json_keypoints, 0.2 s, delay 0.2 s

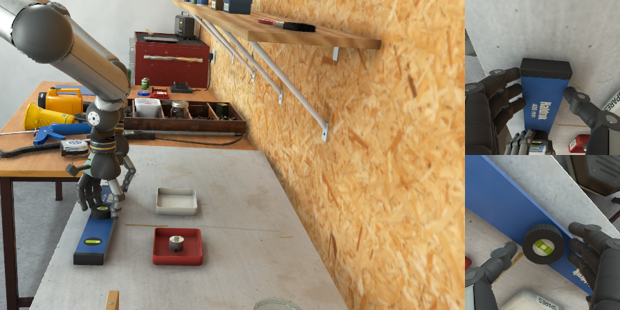R 426 -294 785, 1 1 -100, -43 90 0, 68, tips 0 -43 145, 23 42 146, 0 42 146, -23 42 146. L 485 -134 773, -9 -27 -96, 94 -35 1, 54, tips 0 37 145, 23 -35 147, 0 -34 147, -23 -29 146. Base. Camera 147 -1470 1320, 45 84 -30, 89 -45 8
{"right": {"points": [424.9, -295.1, 904.5, 444.9, -334.0, 784.4, 406.6, -254.7, 784.6], "thumb": [0.0, -43.3, 144.8], "index": [23.0, 41.6, 146.1], "middle": [0.0, 42.5, 146.3], "ring": [-23.0, 41.6, 146.4]}, "left": {"points": [496.1, -100.9, 888.1, 520.0, -146.8, 773.6, 450.7, -120.8, 772.7], "thumb": [0.0, 37.2, 144.7], "index": [23.0, -35.4, 146.5], "middle": [0.0, -34.4, 146.6], "ring": [-23.0, -29.4, 146.0]}, "base": [0.0, 0.0, 0.000]}

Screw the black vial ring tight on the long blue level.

{"right": {"points": [426.4, -294.6, 905.0, 470.3, -303.6, 785.2, 384.7, -282.5, 784.7], "thumb": [0.0, -44.0, 144.7], "index": [23.0, 41.3, 146.1], "middle": [0.0, 41.9, 146.3]}, "left": {"points": [495.8, -101.5, 885.1, 511.7, -144.3, 770.3, 456.8, -123.8, 770.0], "thumb": [0.0, 31.7, 144.5], "index": [23.0, -30.4, 146.1], "middle": [0.0, -30.3, 146.2], "ring": [-23.0, -28.7, 146.0]}, "base": [0.1, -0.1, 0.000]}
